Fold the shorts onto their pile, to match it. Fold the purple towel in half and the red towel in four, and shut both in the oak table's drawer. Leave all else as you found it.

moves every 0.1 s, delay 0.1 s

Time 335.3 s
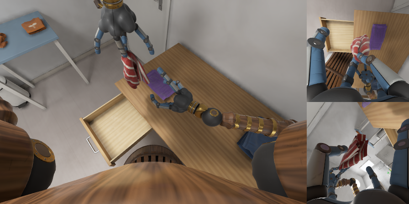C563 R510647342423517562438500422090t500445679i643500660m500555679r354500658e661612266 L471601361499600500498500600000t500509682i615500677m500491684r385500677e372541330 E500563

R496501502501505501500 L500499499501484500500
R495501502501505501500 L500499498500484500500
R495501503501505501500 L499500499500485500500
R496501503501505501500 L499500499500485500500e501494499
R496501503501505501500 L499499499500484500500
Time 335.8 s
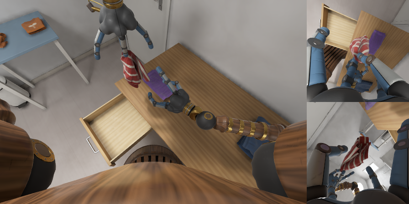C563 R508647344429514569430500428090t500445679i643500660m500555679r354500658e656620265 L471602361499600500469500595000t500509682i615500677m500491684r385500677e372537329 E500563

R496501502501505501500 L499499499500484499500
R496501502501505501500 L499499499500485499500
R496501503501505501500 L499499498500485500500e502493499
R496501503501504501500 L500499498500486500500
R497501502501503501500 L500499499500488500500
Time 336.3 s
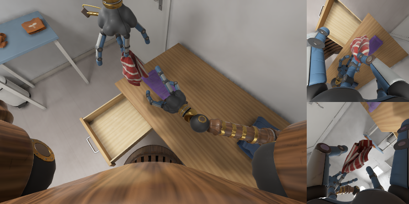C563 R506648346435511575424500435090t500445679i643500660m500555679r354500658e651629263 L471602361500600500442500581000t500509682i615500677m500491684r385500677e372534328 E500563

R498501501500503500500 L500499499500491500500
R498500500500502500500 L500499499501495500500
L500500499501498500500
hold
hold
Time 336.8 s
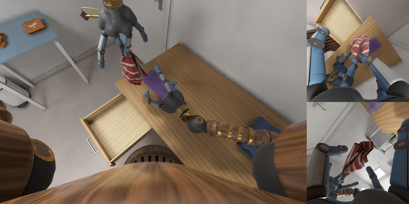C563 R505649347438511577422500437090t500445679i643500660m500555679r354500658e648633263 L471602361500600500433500574000t500509682i615500677m500491684r385500677e372533328 E500563

hold
hold
hold
hold
hold
hold
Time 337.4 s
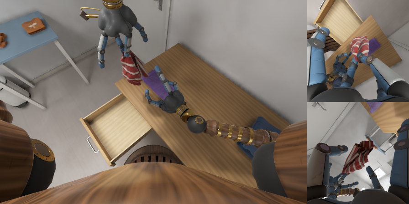C563 R505649347438511577422500437090t500445679i643500660m500555679r354500658e648633263 L471602361500600500433500574000t500509682i615500677m500491684r385500677e372533328 E500563

hold
hold
hold
hold
hold
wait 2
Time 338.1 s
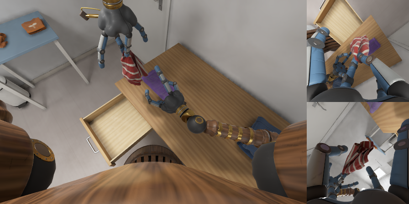C563 R505649347438511577422500437090t500445679i643500660m500555679r354500658e648633263 L471602361500600500433500574000t500509682i615500677m500491684r385500677e372533328 E500563

hold
hold
hold
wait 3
R499499500502500502500t500505500i503500497m500494500 L500495499
R497498501505499504500t500511500m500489500 L501490499
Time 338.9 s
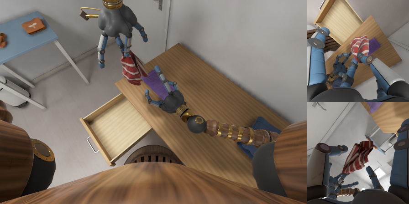C563 R505649347438511577422500437090t500445679i643500660m500555679r354500658e648633263 L471602361500600500433500574000t500509682i615500677m500491684r385500677e372533328 E500563

R495497501507498507500t500512500m500487500 L502485500
R494497502508497508500t500512500m500487500e485520475 L502482501500499500500e505490500
R493497502509497509500t500512500m500487500e485518484 L502481501e505489500
R492497502510497509500t500512500m500487500e488514496 L502481501e505491500
R492498503510496509500t500504499m500494498e492507514 L503480501e505492501
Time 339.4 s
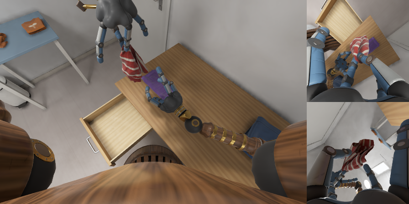C563 R502647349435492575424498434056t500462679i642500661m500538679r354500658e642642252 L472594362500600500432499573000t500509682i615500677m500491684r385500677e374528328 E500563

R491497503511496510500t500515493i501500499m500477489r503500502e496500531 L503478502e506491501
R491496503512496511500t500504500i504500496m500496500r500500499e494499540 L503477502499500500500e506490500
R490495503512496511500t500508497i502500498m500488495r502500501e490501539 L503477501e506490500
R490495502511496511500t500494504i505500495m500508505r497500498e486504535 L503477501e506491500
R491495501510496510500t500501500i504500496m500498500r499500500e484505530 L503479501e506492500
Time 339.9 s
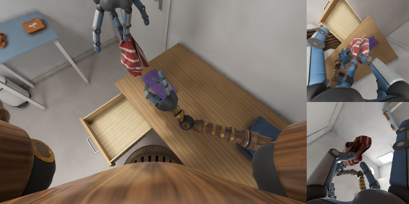C563 R498644350434465566430499429027t500475676i641500662m500522676r356500659e638643266 L473582364500600499432500573000t500509682i615500677m500491684r385500677e377523327 E500563

R493496502509497508500t500511495i501500499m500485492r505500504 L502482500e505494501
R495497501507498506500t500499501i503500497m500505502r501500500 L501487499e504496501
R497498500504499504500i506500494r498500498 L501492499e501498500
Rm500513506
hold
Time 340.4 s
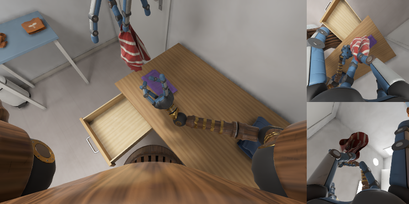C563 R494642351436447556434500425028t500475677i639500664m500523677r356500659e632645277 L475574364500600500432500573000t500509682i615500677m500491684r385500677e379519326 E500563

R500499499
hold
hold
hold
L499499499
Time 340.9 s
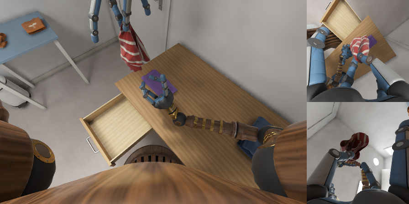C563 R494642351437447556434500425035t500472679i640500663m500527678r354500657e631646277 L475574364500600499432500573000t500509682i615500677m500491684r385500677e379519327 E500563

hold
L500499499
hold
hold
hold
hold
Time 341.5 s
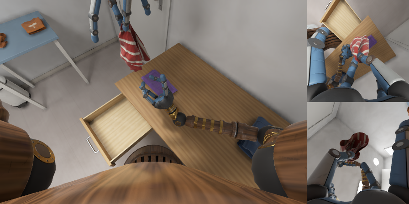C563 R494642351437447556434500425035t500472679i640500663m500527678r354500657e631646277 L475574364500600499432500573000t500509682i615500677m500491684r385500677e379519327 E500563

R496499501500501500500t500501500
R493499504t500502499i506500495m500497499r501500501
R489499507500502500500t500510495i503500497m500485493r505500504
R486499509500503500500t500501499i505500496m500498499r500500501
R483499510500503500500t500508496i500500499m500489494r503500503
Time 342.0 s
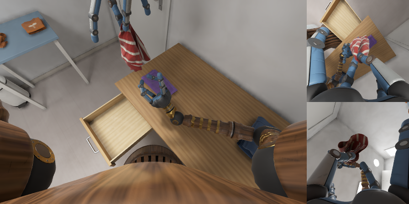C563 R491642354438447558432500427021t500478676i643500660m500519675r356500659e628648278 L475574364500600499432500573000t500509682i615500677m500491684r385500677e379519327 E500563

R483498512500503500500t500496503i503500498m500506504r497500498
R483497513500503500500t500501500i499500500m500497499r501500500e479514500
R483496513t500508496i495500505m500487493r503500503e480512501
R486495512t500500501i501500500m500500501r499500499e484508504
R488495512500500499500t500503499i496500503m500496499r499500499e487505506
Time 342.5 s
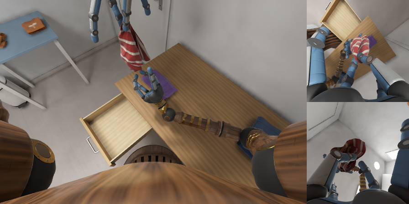C563 R481640361441446560429500430009t500483674i643500661m500512672r359500662e617655279 L475574364500600499432500573000t500509682i615500677m500491684r385500677e379519327 E500563

R491496509t500492505i503500497m500513507r496500496
R494496506t500494503i505500496r497500497
hold
R500499500
hold
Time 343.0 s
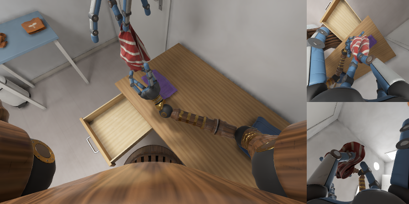C563 R478639365440447560429500430029t500476679i645500658m500524679r354500658e613657281 L475574364500600499432500573000t500509682i615500677m500491684r385500677e379519327 E500563

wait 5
R501499499
hold
hold
hold
Rt500505500m500495500
hold
Rt500505500m500495500
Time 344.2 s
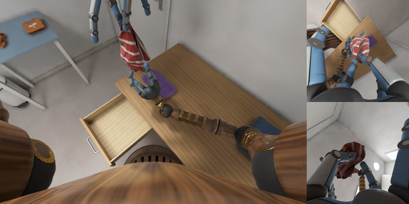C563 R478639366440447560429500430025t500478679i646500657m500523679r354500657e613657281 L475574364500600499432500573000t500509682i615500677m500491684r385500677e379519327 E500563

Rt500505500m500495500
Rt500505500m500495500
Rt500505500m500494500
Rt500505500m500494500
Rt500505500m500494500
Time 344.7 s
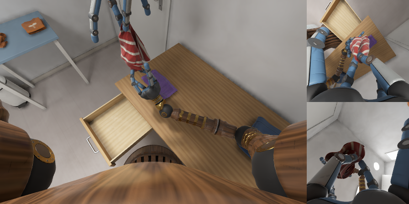C563 R478639366440447560429500430010t500486679i646500657m500515679r354500657e613657281 L475574364500600499432500573000t500509682i615500677m500491684r385500677e379519327 E500563

Rt500505500m500494500
Rt500505500m500493499
Rt500506500m500492501
Rt500507500m500492500
Rt500508499i499500500m500492498
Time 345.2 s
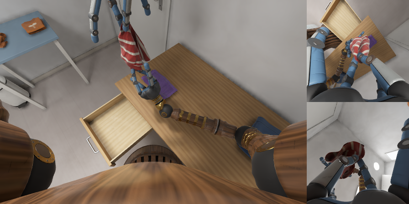C563 R478639366440447560429500430000t500491681i646500657m500510683r354500657e613657281 L475574364500600499432500573000t500509682i615500677m500491684r385500677e379519327 E500563

Rt500519488i497500503m500470483r504500503
Rt500531476i493500506m500450464r507500506
Rt500539466i492500506m500438446r508500506
Rt500537469i492500506r508500506
Rt500534471i492500506m497440447r508500506
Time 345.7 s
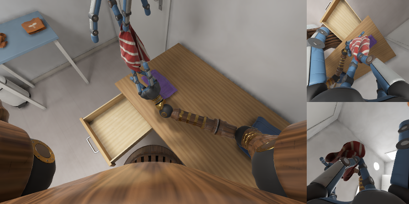C563 R478639366440447560429500430000t500497678i638500664m503508683r362500663e613657281 L475574364500600499432500573000t500509682i615500677m500491684r385500677e379519327 E500563

Ri492500505r508500505
Ri492500505r508500505
Ri492500505r508500505
Ri492500505r508500505
Ri491500505r508500504
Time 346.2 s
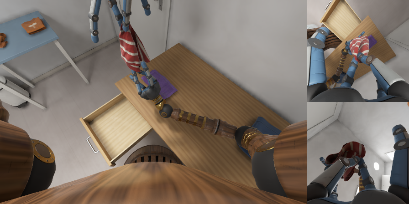C563 R478639366440447560429500430000t500496678i627500671m503508683r374500671e613657281 L475574364500600499432500573000t500509682i615500677m500491684r385500677e379519327 E500563

Ri492500504r509500504
Ri494500503r507500504
Ri496500502
Ri497500501
hold
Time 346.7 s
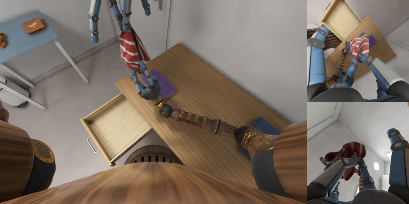C563 R478639366440447560429500430000t500496678i617500677m503508683r384500677e613657281 L475574364500600499432500573000t500509682i615500677m500491684r385500677e379519327 E500563

hold
hold
hold
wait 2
R502498500498500498500 L499500498500499500500
R504496501496501497500 L497500498
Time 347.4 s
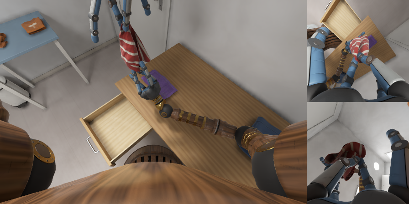C563 R478639366440447560429500430000t500496678i615500677m504508683r384500677e613657281 L475574364500600499432500573000t500509682i615500677m500491684r385500677e379519327 E500563

R507494502494501495500 L494500498500498500500
R508493503492501492500 L493500498501498500500
R510491504490501491500 L492501498501497500500
R511490504490501491500e502509466 L492501499500497500500
R510491503492501492500e499508473 L494501499500498500500
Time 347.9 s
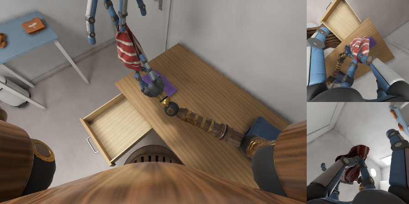C563 R482636368436465569427499432000t500496678i615500677m504508683r384500677e617658271 L471575364500600500429500570000t500509682i615500677m500491684r385500677e376519325 E500563

R508492501494501494500e500503485 L496501499500498500500
R507492502494501495500e507495501 L496501500500498500500
R507492502494501495500e518485518 L496501500500498500500
R508492503493501493500e530470538 L496500499500498500500
R510491505491501492500e534461547 L496500499500498500500
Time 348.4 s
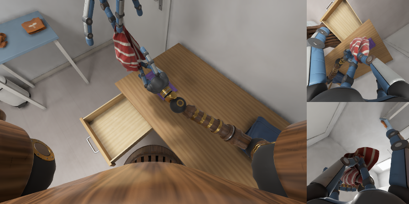C563 R486632370434481573426499433000t500496678i615500677m504508683r384500677e621656266 L468576365500600500426500568000t500509682i615500677m500491684r385500677e374520323 E500563

R512489505490501491500e531457548 L496501500501497500500
R512488505490501490500e528452549 L496501500501497500500
R512487505489502490500 L497500499500497500500
R513486505488502491500 L498501500500497500500
R514486506488503491500 L498501501500497500500
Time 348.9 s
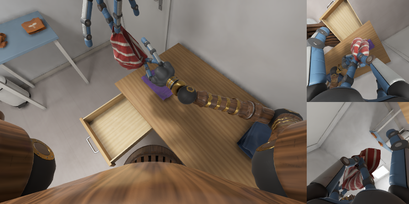C563 R493627374435508576424499435000t500497678i615500677m504508683r384500677e638632292 L466576365500600500423500564000t500509682i615500677m500491684r385500677e372520322 E500563

R514485507488503491500t500534472 L499501501500497500500
R514485507488503492500 L499501501500497500500
R514484507488503492500 L499500501500497500500
R515484507489504491500 L500500501501497500500e502498500
R516483507488504491500 L501501502501497500500e502498501
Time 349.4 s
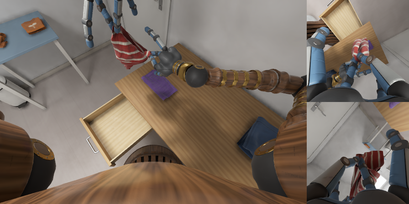C563 R501620378443534574420498440000t500497678i615500677m505508683r384500677e644600311 L465577366500600500419500559000t500509682i615500677m500491684r385500677e372520321 E500563

R516483507488503492500 L501501502500497500500e503500503
R516482508488503492500 L501500503500497500500
R516482507488503491500 L501500503500497500500
R516481506488503491500 L502500503
R517481506488503492500 L502501503500498499500
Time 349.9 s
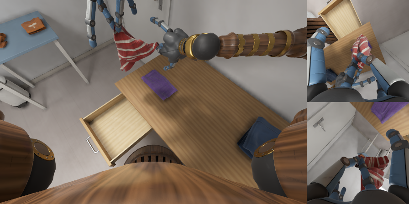C563 R510612382455559567416498445000t500497678i615500677m505508683r384500677e645565320 L466578368500600500416500554000t500509682i615500677m500491684r385500677e373519322 E500563

R517481506488503492500 L502501503501497500500
R517480506488503491500 L503500503501497500500
R516479505488503492500 L504500503500497500500
R516479503488504493500 L504500503500497500500
R517479502489504493500e493475497 L504500504500497500500e505508509
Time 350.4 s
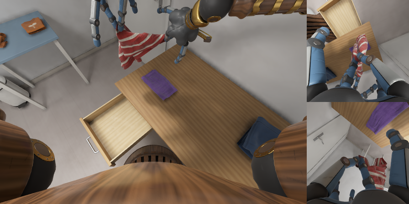C563 R520602385469578554413499451000t500497678i615500677m506508683r384500677e642535318 L468579371500600500413500550000t500509682i615500677m500491684r385500677e375519323 E500563

R518477501490504495500e496484496 L507500503500497500500e506513512
R519475500491505496500e500495497 L510501502501497500500e508513513
R521474499491505496500e502505501 L514501501501497500500
R521473498491505496500e501500500 L517500500500497500500
R522472497491505497500e499494498 L518500500500496500500
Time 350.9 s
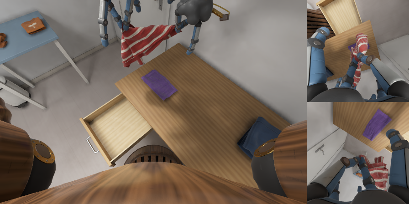C563 R531589385481589541409499459000t500498678i615500677m508508683r384500677e641527315 L473580373500600500411500545000t500509682i615500677m500491684r385500677e379523328 E500563

R522471496492505496500e500502501 L520500499500496500500
R523471496492505496500e498503503 L521500499500497500500
R523473495491505496500 L522501499501497500500
R523474495491505496500e497499503 L523500499501497499500
R523475494492505496500e497505506 L523499498500497499500
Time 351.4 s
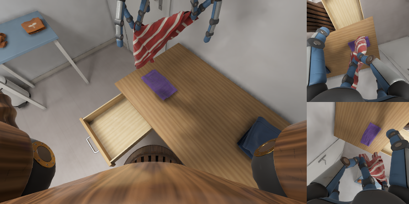C563 R544573383490596527406499467000t500498677i615500677m508508682r384500677e641524313 L485580373500600501408499539000t500509682i615500677m500491684r385500677e388521333 E500563

R524478493493505497500m492441448 L524499498500497500500
R524481492494505497500 L525499497500497500500
R525481491495505498500 L526499496500496500500
R526482489496505498500e506492488 L528499496501496500500e525512516
R527483488496505498500e507492486 L530499495501496499500e527515517
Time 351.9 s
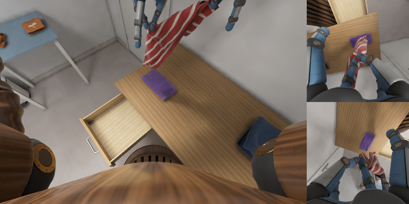C563 R558562379495598517403500476000t500498677i615500677m508507682r384500677e642523311 L499580373499600500405499532000t500509682i615500677m500491684r385500677e400520339 E500563

R527483488496505499500e507493486 L531500494500496499500e528507513
R525485487496504499500e507495487 L530499494500496500500e529500510
R523487487497504499500e506496489 L528498494500497500500e528499508
R518490489497503499500e504497492 L523498494501498499500e522499505
R512492492498502499500 L516499495501498499500
